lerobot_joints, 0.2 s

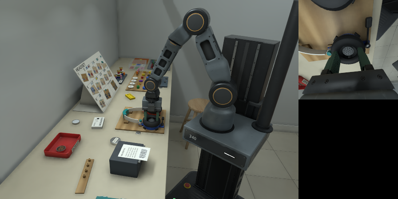R joints 68 22 134 0 25 -104, 181 -297 59, 0 0 -100, -58 81 0, 50. Torso joints 503. Base. Camera 898 312 621, -67 -59 -44, -67 74 3
{"j1.pos": 67.8, "j2.pos": 21.5, "j3.pos": 133.8, "j4.pos": 0.3, "j5.pos": 24.9, "j6.pos": -103.8, "grip.pos": 53, "t1.pos": 503.1, "forward.pos": 0.0, "left.pos": 0.0, "turn_left.pos": 0.0}

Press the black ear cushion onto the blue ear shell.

{"j1.pos": 67.8, "j2.pos": 23.6, "j3.pos": 133.4, "j4.pos": 0.3, "j5.pos": 23.5, "j6.pos": -103.8, "grip.pos": 53, "t1.pos": 502.4, "forward.pos": 0.0, "left.pos": 0.0, "turn_left.pos": 0.0}
